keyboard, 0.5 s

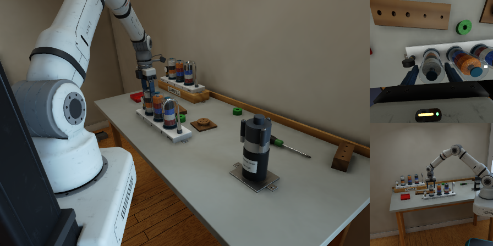R -191 335 1035, 0 100 0, 55 0 -83, 68. Base. Camera 465, -3 44 90, 100 6 0

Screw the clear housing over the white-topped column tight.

> s1 e3 x17
